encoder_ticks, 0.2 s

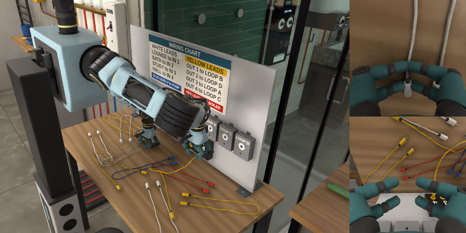R joints 31 81 -61 121 66 -67 -48, 355 -340 203, 4 0 -100, 0 100 0, 24, tips 19 -20 109, 19 20 109, -19 20 109, -19 -21 109. L joints 40 14 -87 60 50 -60 -27, 401 75 -9, -1 0 -100, -12 99 0, 0, tips 19 5 108, 19 -6 108, -19 -11 107, -19 12 107. Torso joints 922. Base. Camera -283 -987 884, 55 68 -49, 78 -63 1
2400,2975,1359,3420,2800,1281,1498,24,19,-20,109,19,20,109,-19,20,109,-19,-21,109,2500,2209,1058,2733,2612,1367,1740,0,19,5,108,19,-6,108,-19,-11,107,-19,12,107,922,0,0,2048

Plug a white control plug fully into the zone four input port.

2400,2975,1359,3420,2800,1281,1498,24,19,-21,109,19,20,109,-19,20,109,-19,-20,109,2500,2214,1058,2741,2613,1363,1742,0,19,-7,97,19,13,90,-19,7,91,-19,-6,92,922,0,0,2048
